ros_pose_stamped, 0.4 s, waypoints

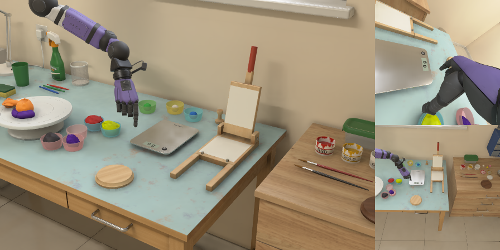R 305 2 94, -4 4 -100, 77 -64 -5, 65, tips 15 -10 122, 15 103 118, 6 36 87, -8 31 79, -18 33 70. Base. Camera 1233 -1119 773, -47 76 -44, 85 53 1
pose: {position: {x: 0.3051, y: 0.0025, z: 0.0935}, orientation: {x: -0.905, y: -0.425, z: 0.009, w: 0.024}}
gripper: {position: 0.0646}
thumb: {thumb_x: 0.0150, thumb_y: -0.0096, thumb_z: 0.1221}
index: {index_x: 0.0154, index_y: 0.1034, index_z: 0.1182}
middle: {middle_x: 0.0065, middle_y: 0.0365, middle_z: 0.0871}
ring: {ring_x: -0.0084, ring_y: 0.0314, ring_z: 0.0786}
little: {little_x: -0.0185, little_y: 0.0325, little_z: 0.0705}
base: {forward: 0.0000, left: 0.0000, turn_left: 0.000}

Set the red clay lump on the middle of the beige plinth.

pose: {position: {x: 0.3050, y: 0.0030, z: 0.0935}, orientation: {x: -0.905, y: -0.425, z: 0.008, w: 0.024}}
gripper: {position: 0.0647}
thumb: {thumb_x: 0.0150, thumb_y: -0.0098, thumb_z: 0.1220}
index: {index_x: 0.0157, index_y: 0.1040, index_z: 0.1181}
middle: {middle_x: 0.0065, middle_y: 0.0364, middle_z: 0.0869}
ring: {ring_x: -0.0084, ring_y: 0.0318, ring_z: 0.0791}
little: {little_x: -0.0182, little_y: 0.0323, little_z: 0.0710}
base: {forward: -0.1117, left: 0.0005, turn_left: 0.001}
